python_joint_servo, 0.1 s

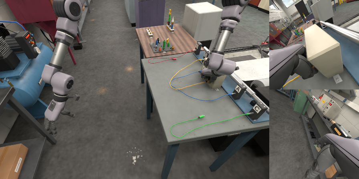R joints 47 -4 2 161 13 -160, 614 -103 104, 0 0 -100, 100 0 0, 96, tips 15 -12 123, 26 105 124, 5 106 125, -16 106 122, -40 102 103. L joints -49 27 86 51 -71 -146, -129 406 55, -10 9 -99, 67 74 0, 7, tips 13 -37 123, 21 -58 126, 5 -60 125, -12 -43 56, -28 -40 51. Torso joints 805. Base. Camera 707 437 702, -56 -44 -70, -57 82 -6
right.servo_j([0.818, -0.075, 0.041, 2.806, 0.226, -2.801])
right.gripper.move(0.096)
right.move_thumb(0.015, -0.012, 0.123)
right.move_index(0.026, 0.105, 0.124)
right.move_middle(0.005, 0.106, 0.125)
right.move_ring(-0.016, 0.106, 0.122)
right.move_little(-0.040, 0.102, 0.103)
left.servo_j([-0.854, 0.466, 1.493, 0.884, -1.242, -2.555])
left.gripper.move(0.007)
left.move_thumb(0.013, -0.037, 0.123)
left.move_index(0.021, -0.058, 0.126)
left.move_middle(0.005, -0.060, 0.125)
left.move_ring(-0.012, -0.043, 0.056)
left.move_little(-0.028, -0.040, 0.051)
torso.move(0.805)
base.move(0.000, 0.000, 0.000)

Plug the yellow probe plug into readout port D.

right.servo_j([0.815, -0.079, 0.045, 2.801, 0.228, -2.795])
left.servo_j([-0.856, 0.477, 1.481, 0.882, -1.239, -2.557])
left.gripper.move(0.000)
left.move_thumb(0.020, -0.070, 0.107)
left.move_index(0.019, -0.037, 0.117)
left.move_middle(0.005, -0.043, 0.116)
